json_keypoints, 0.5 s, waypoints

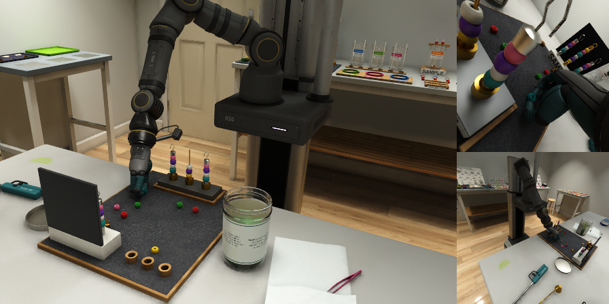R 526 -89 750, 5 3 -100, 93 37 5, 5, tips 14 26 91, 15 51 92, 6 36 62. Base. Camera 1122 429 1201, -82 -41 -40, -46 89 4
{"arm": {"points": [520.1, -92.4, 869.8, 514.1, -94.1, 749.3, 537.5, -84.7, 750.7], "thumb": [14.3, 26.0, 90.6], "index": [14.8, 51.4, 92.2], "middle": [5.7, 36.3, 61.9]}, "base": [0.0, 0.0, 0.000]}

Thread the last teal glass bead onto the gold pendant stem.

{"arm": {"points": [520.1, -92.3, 892.0, 514.7, -93.8, 771.5, 536.6, -84.8, 772.7], "thumb": [15.2, 26.1, 89.5], "index": [15.9, 48.3, 90.9], "middle": [5.7, 36.4, 58.9]}, "base": [0.1, 0.0, 0.000]}
